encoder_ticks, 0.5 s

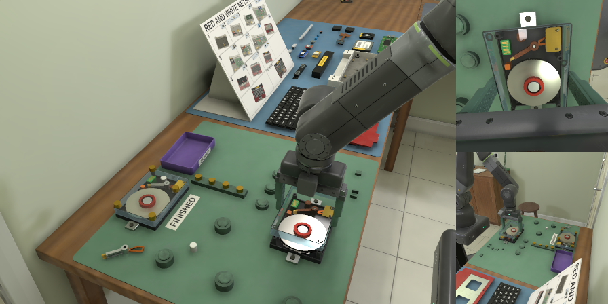R joints -10 30 111 0 40 -81, 428 -3 53, 0 0 -100, -100 -1 0, 101. Torso joints 409. Base. Camera 320 574 616, 35 -73 -59, -91 -42 -2
1938,2386,3307,2047,2498,1129,101,409,0,0,2048

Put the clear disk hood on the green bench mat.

2033,2445,3157,2048,2589,1034,97,409,0,0,2048
